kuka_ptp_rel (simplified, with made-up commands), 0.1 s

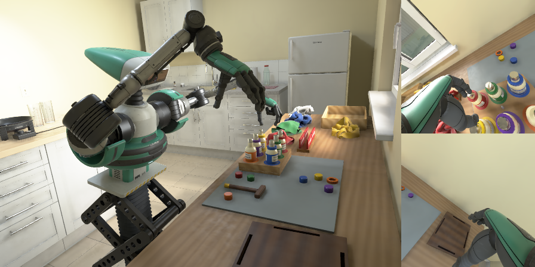R joints 123 38 -69 90 -101 102 -131, 533 -141 381, -1 0 -100, 100 0 -1, 96, tips 15 -12 123, 21 106 124, 4 106 125, -13 107 122, -28 104 102. L joints 108 97 -79 119 78 -76 35, 456 424 189, 0 -1 -100, -98 -21 0, 46, tips 15 -16 125, 24 -77 126, 6 -77 126, -10 -39 63, -21 -39 59. Torso joints 204. Base. Camera 789 -793 509, -48 84 -27, 88 47 -8

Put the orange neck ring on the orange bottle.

R: PTP_REL {A1 0.03, A2 0.03, A3 0.02, A4 0.08, A5 0.02, A6 0.04, A7 0.05}
L: PTP_REL {A1 -0.82, A2 -4.47, A3 0.06, A4 -2.51, A5 -2.16, A6 -0.54, A7 3.07}
L: GRIP(46.6)
